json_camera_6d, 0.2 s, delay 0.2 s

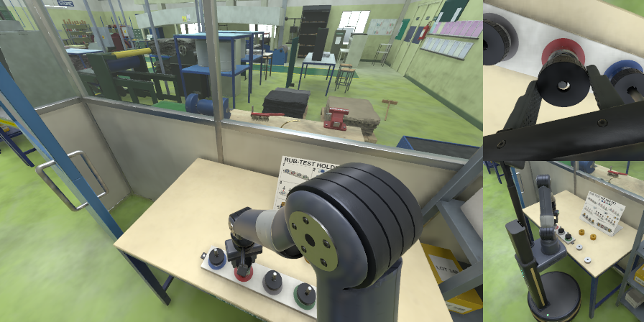R 7 347 621, 0 80 60, -97 15 -19, 57. Base. Camera 753, 0 -80 -61
{"arm": {"position": [0.007, 0.347, 0.621], "rotation": [0.240, 0.580, -0.779, -0.971, 0.147, -0.189], "gripper": 0.057}, "base": [0.000, 0.000, 0.000]}

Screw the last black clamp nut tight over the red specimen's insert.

{"arm": {"position": [0.007, 0.369, 0.638], "rotation": [0.239, 0.580, -0.778, -0.971, 0.146, -0.189], "gripper": 0.047}, "base": [0.000, 0.000, 0.000]}
